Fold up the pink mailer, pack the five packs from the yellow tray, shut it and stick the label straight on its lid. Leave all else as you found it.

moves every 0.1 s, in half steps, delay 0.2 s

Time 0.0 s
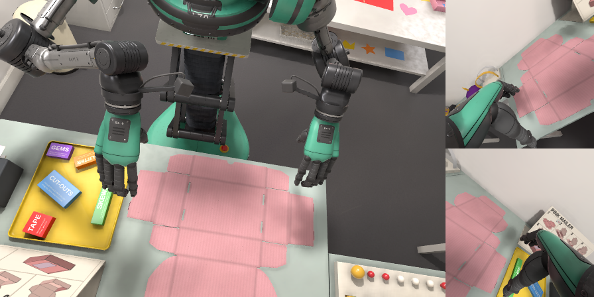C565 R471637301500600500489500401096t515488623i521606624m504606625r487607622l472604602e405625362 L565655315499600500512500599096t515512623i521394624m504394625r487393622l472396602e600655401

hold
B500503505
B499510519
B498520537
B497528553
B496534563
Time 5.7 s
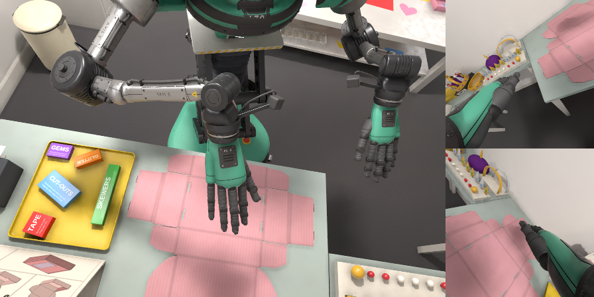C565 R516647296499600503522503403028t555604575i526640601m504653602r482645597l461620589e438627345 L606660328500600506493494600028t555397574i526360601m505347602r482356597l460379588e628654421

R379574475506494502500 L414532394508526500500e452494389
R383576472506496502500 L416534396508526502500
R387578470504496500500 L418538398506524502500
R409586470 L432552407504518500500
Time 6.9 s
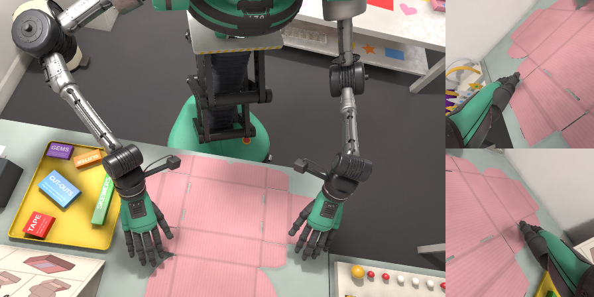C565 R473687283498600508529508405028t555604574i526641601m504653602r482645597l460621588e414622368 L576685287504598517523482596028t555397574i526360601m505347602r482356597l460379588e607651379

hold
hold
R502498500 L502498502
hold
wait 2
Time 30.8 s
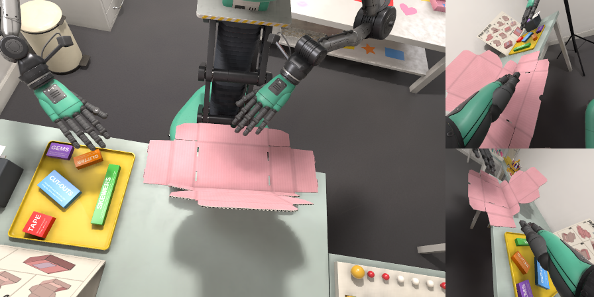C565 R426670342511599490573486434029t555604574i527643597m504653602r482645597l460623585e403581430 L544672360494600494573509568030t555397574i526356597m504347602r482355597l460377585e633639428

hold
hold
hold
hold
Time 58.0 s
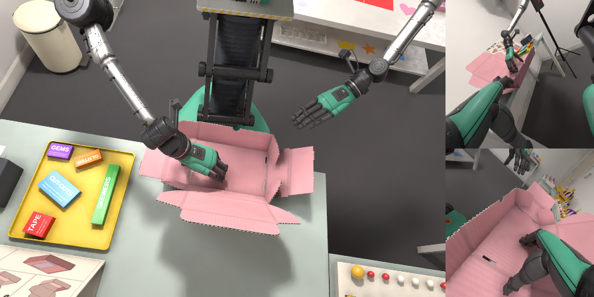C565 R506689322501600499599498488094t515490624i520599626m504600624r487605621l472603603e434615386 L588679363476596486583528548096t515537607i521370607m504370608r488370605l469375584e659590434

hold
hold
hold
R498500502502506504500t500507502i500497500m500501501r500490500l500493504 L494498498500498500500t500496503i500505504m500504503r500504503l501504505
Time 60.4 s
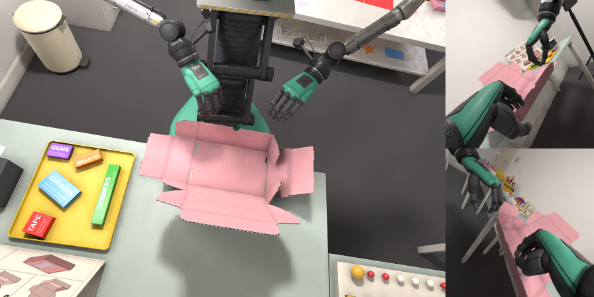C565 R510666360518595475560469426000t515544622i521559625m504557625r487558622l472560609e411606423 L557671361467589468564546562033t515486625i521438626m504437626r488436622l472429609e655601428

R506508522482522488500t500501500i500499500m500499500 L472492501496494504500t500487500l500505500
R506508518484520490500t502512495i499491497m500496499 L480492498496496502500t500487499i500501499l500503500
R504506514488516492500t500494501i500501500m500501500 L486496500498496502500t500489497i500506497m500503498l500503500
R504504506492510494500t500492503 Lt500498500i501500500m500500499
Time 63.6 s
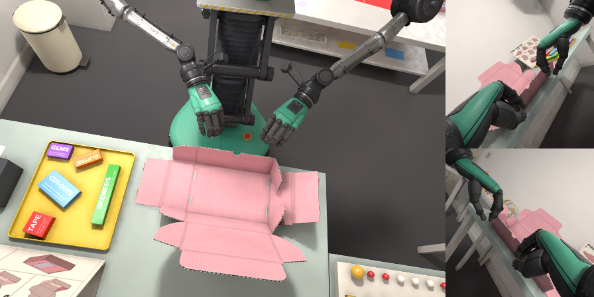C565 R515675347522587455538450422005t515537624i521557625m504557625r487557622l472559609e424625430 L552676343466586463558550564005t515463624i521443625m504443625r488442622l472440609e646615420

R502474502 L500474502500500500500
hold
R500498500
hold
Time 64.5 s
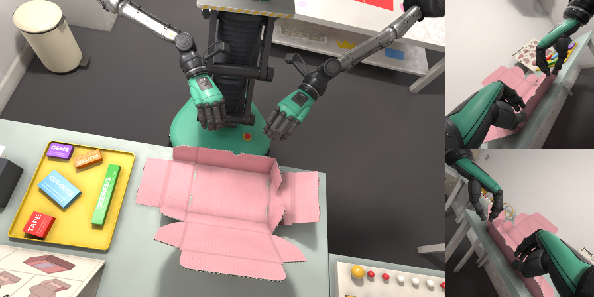C565 R514668347522587455538450422005t515537624i521557625m504557625r487557622l472559609e421622428 L552668343466587463558550564005t515463624i521443625m504443625r488442622l472440609e650609416

B536498492
B532498493
B524499495
B513500497
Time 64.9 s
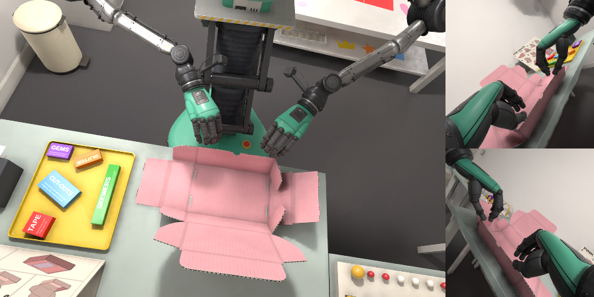C565 R512668334521587455537450422005t515537624i521557625m504557625r487557622l472559609e419622417 L549668329466587464560550563005t515463624i521443625m504443625r488442622l472440609e649609401

hold
L500496506
hold
hold
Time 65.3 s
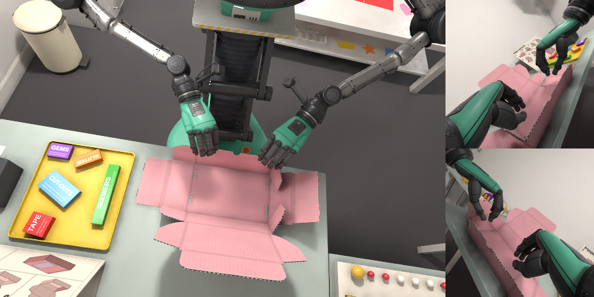C565 R510668328520587455536450421005t515537624i521557625m504557625r487557622l472559609e419622412 L547668323465587464560550562005t515463624i521443625m504443625r488442622l472440609e648609393

hold
hold
hold
R493496512504494502500t500498500i500501500m500502500r500502500l500502500 L500496502t500502500i500498500m500499500r500499500l500498500
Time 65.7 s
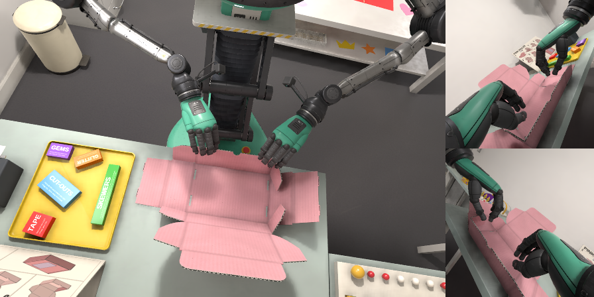C565 R510668328520587454536450421005t515537624i521557625m504557625r487557622l472559609e419622412 L547668323465587464560550562005t515463624i521443625m504443625r488442622l472440609e648609393

R485496521508488506500t500493500i500507500m500507500r500507500l500507500 L500494502t500507500i500493500m500493500r500493500l500493500
R479494527512482507500t500487500i500512500m500512500r500512500l500508500 L500492502t500513500i500487500m500488500r500491499l499489500
R477494529514480509500t500484500i500516500m500516500r500512500l499515500 L500492502t500516500i500484500m500484500r500486500l499486500
R478492533514480509500t500482500i500518500m500517500r500513500l499516500 L500492502t500518500i500482500m500483500r500484500l501484500
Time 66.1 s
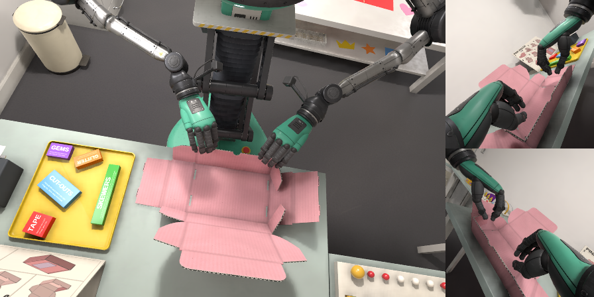C565 R509667331521588458540453421009t515535624i521559625m504559625r487560622l472562609e416618412 L547668323465587464560550562009t515465624i521441625m504441625r488440622l472438609e648608393

R478494535514480509500t500482500i500518500m500518500r501514501l499520500 L500492502t500518500i500482500m500482500r500481500l500482500
R474498535514480509500t500482500i500518500m500518500r501516501l501515499 L500490502t500519500i500482500m500482500r500484501l501485499
R466504536516480509500t500482500i500517500m500518500r500519500l502513497 L500490502t500517500i500484500m500483500r500481500l501487497
R458514538515482511500t500482499i500516500m500518500r500519499l502511495 L500490502l500490496
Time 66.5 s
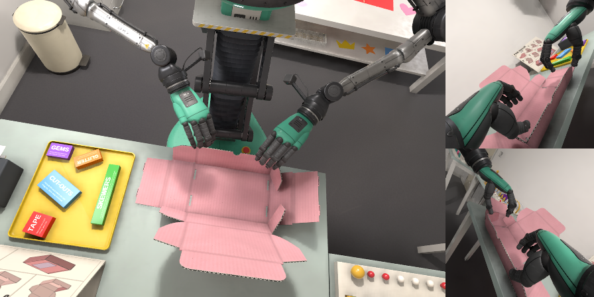C565 R504667338520593469554463424051t515514625i521580625m504580625r487577622l471582610e409607409 L547666324465587464560550562051t515486624i521420625m504420625r488421622l472418610e649607393

R452522542513482511500t500482497i500517498m500517499r500519498l500517492 L500490502t500506500i500495500
R448528545513482511500t500483494i500517494m500517495r500519496l499518490 L500490502
R446528545513484511500t500484493i500517491m500515493r500519492l499519487 L500492502
R446528543513484513500t501483490i500517488m500516489r500517490l498517486 L500492500
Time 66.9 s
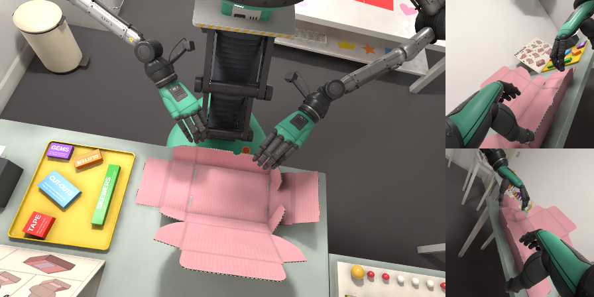C565 R496669346516597481566475429096t515491624i521603625m504603625r488601622l473597606e404595410 L547664324465587464560550562084t515503624i521404626m504404625r488403622l473405607e649606393

R448528543513484513500t498484488i500514489m500513490r500515488l497515485 L500492500l500498499
R456526538511484511500i500511490m500512490r500510492 L500494502
R464520532508488508500t500495494m500508494r500508493l499505495 L500496502
R479512519506494506500t501498497l499503497
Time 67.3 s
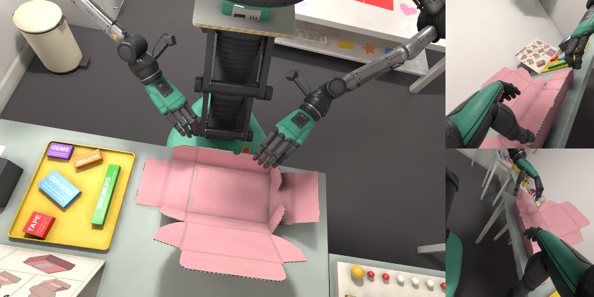C565 R485675356509599491576487436096t515470613i521623613m504623614r488623611l471620590e402585413 L547662324465587464560550562085t515503624i521403626m504403625r488402622l473404607e650605393

R492504506 L500498500
R500500502
hold
hold
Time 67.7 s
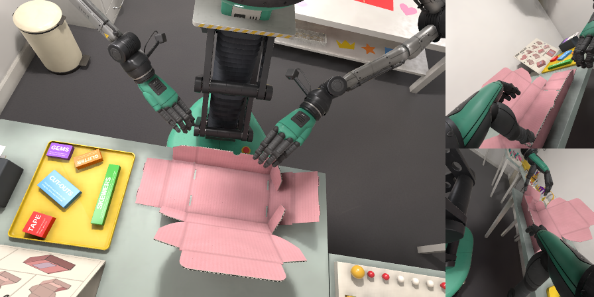C565 R480678360505600495579493440096t515464606i521630607m504630608r488631604l469625584e401582414 L547662324465587464560550562085t515503624i521403626m504403625r488402622l473405607e650604393

hold
hold
R498500500
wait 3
R500500500 L500498500
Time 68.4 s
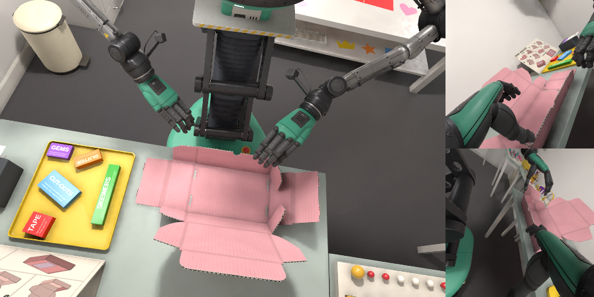C565 R480678360505600496579493440096t515464606i521630607m504630608r488631604l469624585e401581414 L547662324465587464560550562085t515503624i521403626m504403625r488402622l473405607e650604392

L494494500498502502500
L484488503498506508500
L472480505497510512500
L460472510497512516500e494512496
L451464516495518520500e492516494
L445460523495524522500e490518495
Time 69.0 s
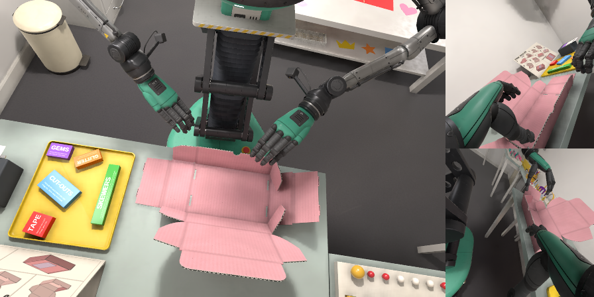C565 R480678360505600496579493440096t515464606i521630607m504630608r488631604l469624585e401581414 L544660325460584464560554559085t515503624i521403626m504403625r488402622l473405607e649605393

L440460533497528522500e486524495
L436460541501532522500e484526495
L436466551503536518500e480532495
L443472557505540512500e478532495
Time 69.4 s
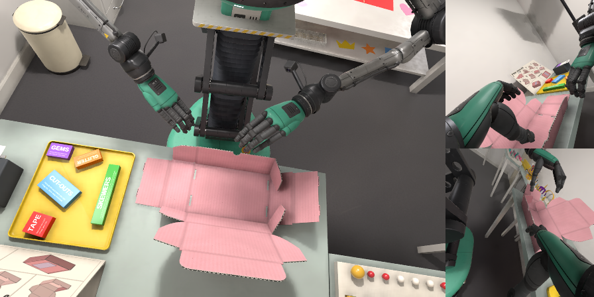C565 R480678360505600496579493440096t515464606i521630607m504630608r488631604l469624585e401581414 L532652330443576469560564548085t515503624i521403626m504403625r488402622l473405607e647609391

L449484561508540506500e476534495
L455496560510538498500e474536495
L465512556511536485500e470536493
L476526545513530475500e470536493
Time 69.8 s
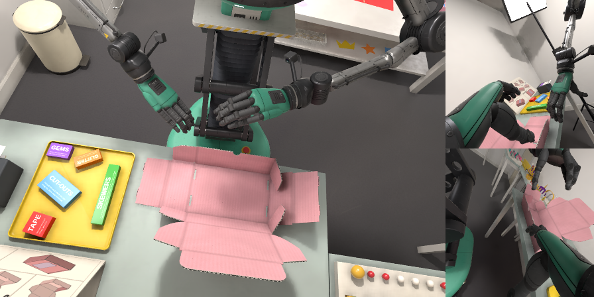C565 R480678360505600496579493440096t515464606i521630607m504630608r488631604l469624585e401582414 L520646342430571489564569534085t515503624i521403626m504403625r488402622l473405607e643615390

L486538533514520467500e468534494
L497546516514508461500e468532494
L506548498514496455500e468530492
L515550479514484451500e466530492
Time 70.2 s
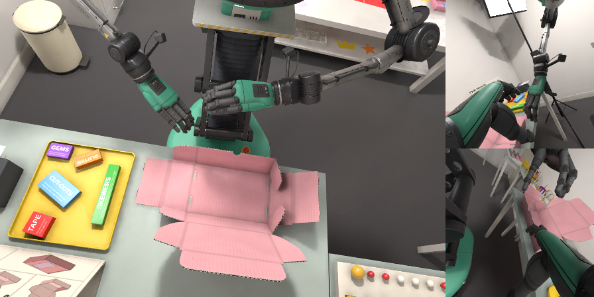C565 R480678360505600496579493440096t515464606i521630607m504630608r488631604l469624585e401582414 L514651353441580510580556524085t515503624i521403626m504403625r488402622l473405607e637622389

L522544461510472451500e464528492
L527536449508462456500e466526494
L531528442504454460500e466524496
L537520438502446464500
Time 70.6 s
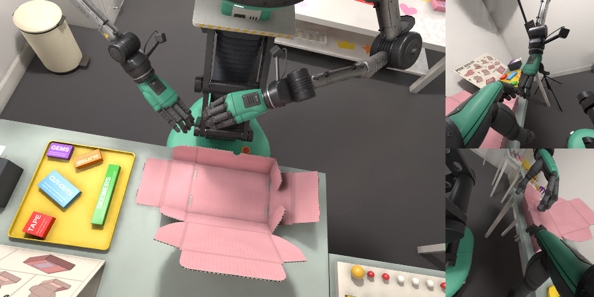C565 R480678360505600496579493440096t515464606i521630607m504630608r488631604l469624585e401581414 L518661350468594514590525535085t515503624i521403626m504403625r488402622l473405607e630628387

L539510438498442468500
L539502438497442474500
L537494442495444480500
L536490450493446486500
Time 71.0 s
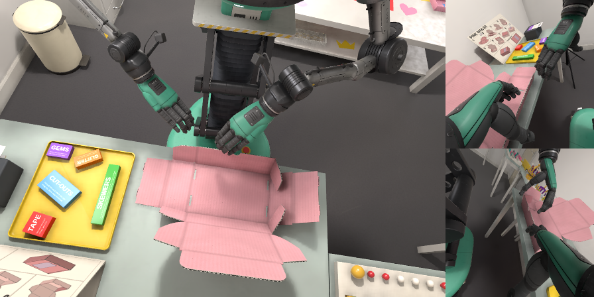C565 R480678360505600496579493440096t515464606i521630607m504630608r488631604l469624585e401581414 L525666337489599510575502566085t515503624i521403626m504403625r488402622l473405607e623633387

L532488460492452490500
L528488467492460492500
L523490475494470494500
L515492483496478496500
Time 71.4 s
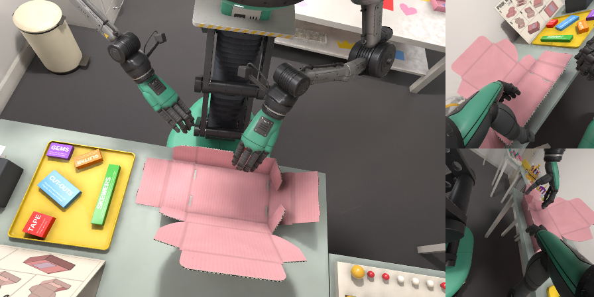C565 R480678360505600496579493440096t515464606i521630607m504630608r488631604l469624585e401581414 L533665326497600504545498589085t515503624i521403626m504403625r488402622l473405607e618636387

L508496492498488498500
hold
hold
L500502500
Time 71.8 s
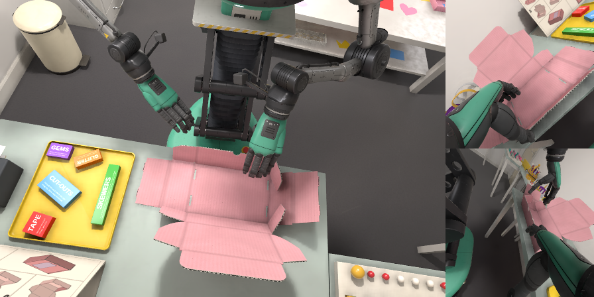C565 R480678360505600496579493440096t515464606i521630607m504630608r488631604l469624585e401581414 L536663322500600500529500596085t515503624i521403626m504403625r488402622l473405607e615637387

L500522498
L500544496e506500508
L498560496498500500500e506502510
L500564494
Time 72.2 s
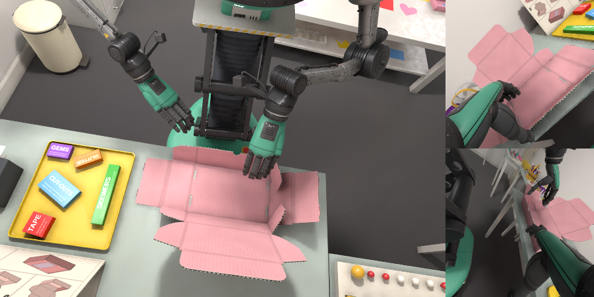C565 R480678360505600496579493440096t515464606i521630607m504630608r488631604l469624585e401581414 L536666321500600500529500596085t515503624i521403626m504403625r488402622l473405607e615637387

L500562494
L500556494
L500548494
L500542494
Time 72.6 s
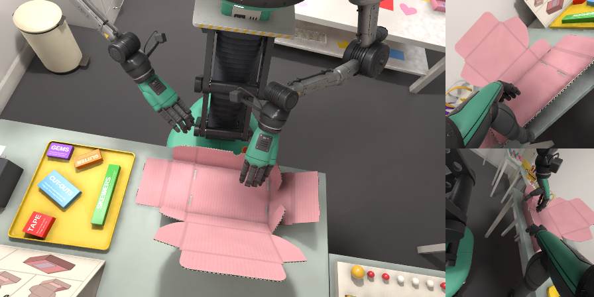C565 R480678360505600496579493440096t515464606i521630607m504630608r488631604l469624585e401582414 L536679320500600500529500596085t515503624i521403626m504403625r488402622l473405607e616638389

L500534494
L500530496
L498526496
L500522496
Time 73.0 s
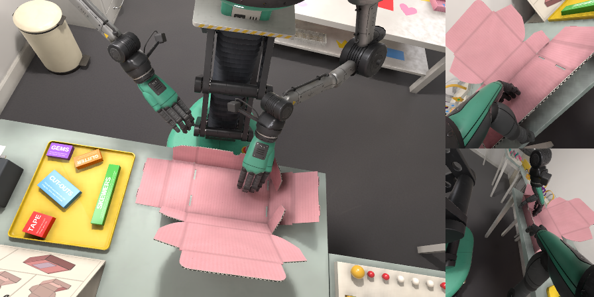C565 R480678360505600496579493440096t515464606i521630607m504630608r488631604l469624585e401581414 L536687319500600500529500596085t515503624i521403626m504403625r488402622l473405607e615639390

L500514498
hold
Lm501498501
Lm501497501
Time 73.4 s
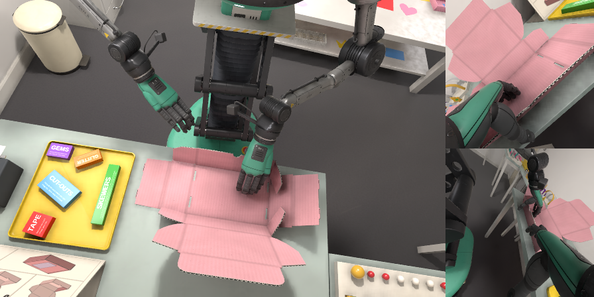C565 R480678360505600495579493440096t515464606i521630607m504630608r488631604l469624585e401582414 L536689319500600498529502596085t515504624i521403626m503405624r488402622l473405607e614639391

Li500502500m501503501r500502500l499503501
L500512496i500508500m500506501r500508500l499505502
L500512492i500511500r500511500l500506502
L500512492i500504500m500506501r500504500
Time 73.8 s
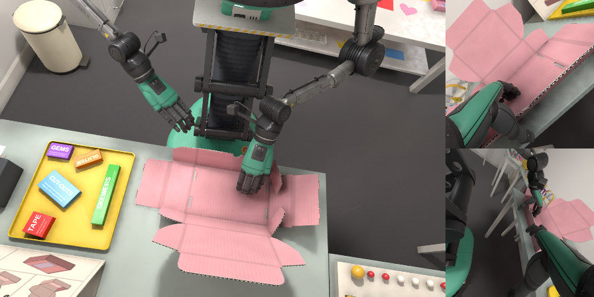C565 R480678360505600495579493440096t515464606i521630607m504630608r488631604l469624585e401582414 L536690318499600497529503596084t515504624i521404626m504405624r488404622l473408608e614639391

L502512494506500498500i500505500m500505501r500504500
L502512492i500505500l499498499
L502512490t501482501i500508500m501504500r500505500l499499499
L502512490t502463499i500516500m500507500l499499499
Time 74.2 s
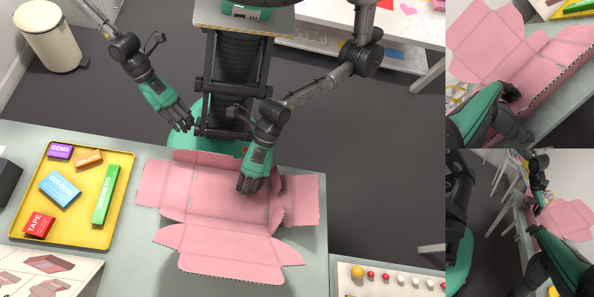C565 R480678360505600495579493440096t515464606i521630607m504630608r488631604l469624585e401582414 L535689316499600497529503596077t515504624i521411625m504413625r488412622l474415610e613639390

L504512492t503450493i499522498m500509499l499498499
L504514496t502464493l499497498
Lt502467489i499527495m500515498r500504500l499501498
Lt502483492i500523496m500516498r500510500l499506498
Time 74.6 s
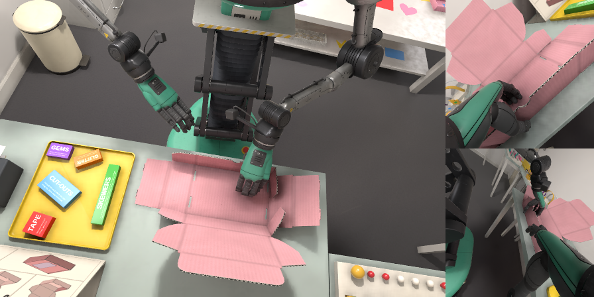C565 R480678360505600495579493440096t515464606i521630607m504630608r488631604l469624585e401582414 L535689315499600498529503596038t516475625i521421625m504422624r488416622l473417611e612639389

L502512502t501492496i500517498m500512500r500515500l499512498
R498504496 Lt501502500i501504501m500502502r500517500l499515499
R493522486502500504500 Lt500506501i501496502m500497502l500511500
R487540473506500506500 Lt500507501i501494502
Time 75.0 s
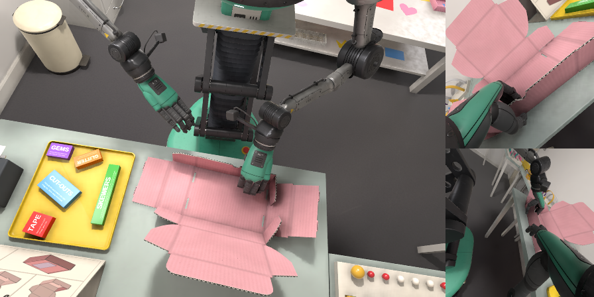C565 R480678360505600495579493440096t515464606i521630607m504630608r488631604l469624585e401582414 L535690314499600498529502596014t515468622i520440622m504438623r488428622l472426609e612640389

R484548453506500508500 Lt500503501i500497502m500500502r500506500l500506500
R479546439506500506500 Lt500511501i500490503m500493502r499498501l499497501
R481532433502498504500 Lt500514501i500477503m500478502r500477500l500476500
R483518431500496502500 Lt500509501i500490503m500493502r499492500l500495501
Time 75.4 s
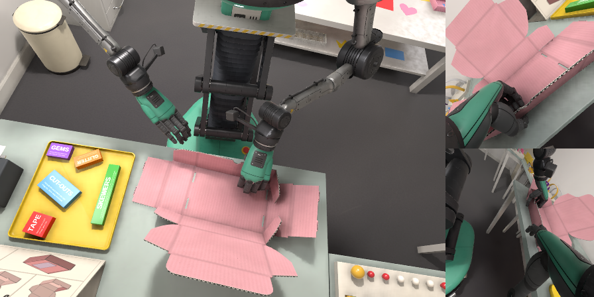C565 R477686354501600499580498439096t515464606i521630607m504630608r488631604l469624585e402588411 L535690314500600498529502596020t515474623i521440623m504438624r488439622l472437609e612639388

R485516433502496502500 Lt500497500i501490502m500494501r500496499l501493499
R490514426502494502500e514524457 Lt500499500i501487501m500495501r500499499l501499498
R500510428502492500500l500501499 Lt500505500i501478500m500487500r501489499l501488499
R511508429500488500500r499500500 Lt500510500i501472500m500482500r500487500l500489499
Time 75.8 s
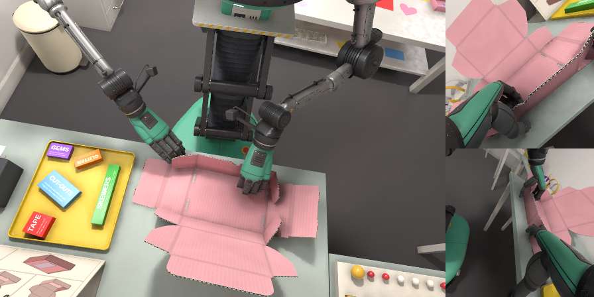C565 R473690340500600500581500441096t515464606i521630607m504630608r489631604l469624584e405595405 L535689314500600498529502596036t515482624i521434624m504428625r487428622l472425610e612639388

R523508435500484502500r499500500 Li501474500m500483501l500493500
R529506438500482502500 Li500479499m500488500
R535502448502480504500 Li500487499m500492501
R538498462504478508500 Li500504501
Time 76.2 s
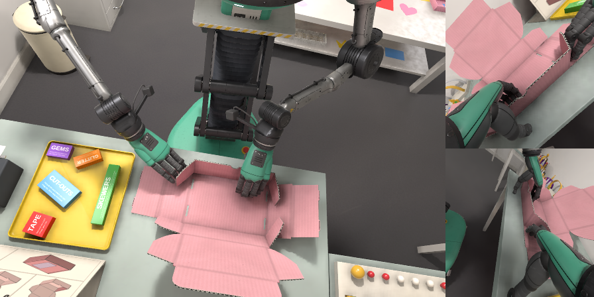C565 R476692327500600500586500450096t515464606i521630607m504630609r488630604l469625583e409601395 L535690315500600498529502596065t515491624i522408625m504413624r487414622l472412609e612639388

R545496478504478508500 Lt499501500i500512502
R547496488502478508500i501504498 Lt499500500i500512501m500495502
R544496498502480508500i502504498 Li499510500m500496502
R538496504502482508500 Li499510500m500496502
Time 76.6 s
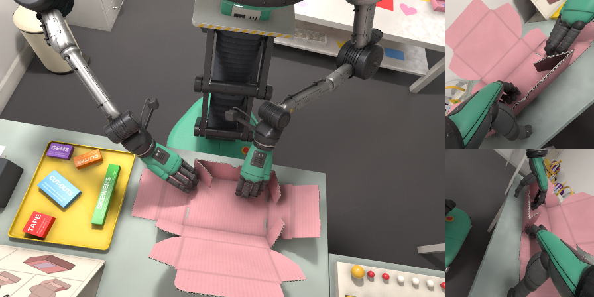C565 R484692319496600502593505463096t515464606i519627608m504630608r487630604l469625583e415606386 L535690314500600498529502596068t515492624i521406625m504412624r487414622l472412609e612639388

R524496505502488504500i503502499 Li500509501m500497503
R510500503
Ri505502499 Li500506500
Ri505502499 Li500504500m500496502
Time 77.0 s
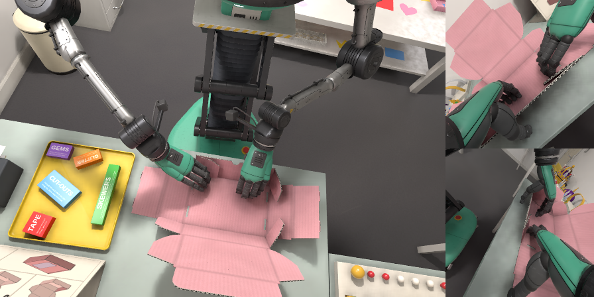C565 R490691320492600502596509473096t515464606i518629607m504631608r487630604l469625583e419608381 L535689314500600497529503596063t515492624i521415625m504413625r487414622l472412609e612639388

R498502502500500500500i506502499
R484504499500508498500
R464508498498516496500i506502499 Li500500501m500497501
R450508506498522494500 Li500499500
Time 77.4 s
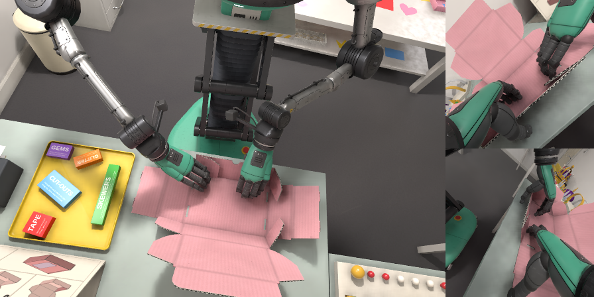C565 R489691319492600502596508472096t515464606i520630606m504631608r487630604l469625583e419608381 L535689314500600497529503596061t515492624i521418625m504413626r487414622l472412609e612639388

R445506515496524492500i501499501 Li500498500
R443496519498518496500 Lm500498501
R439482517500508502500i499498501 Li500497500
R436466503504494510500i497499501
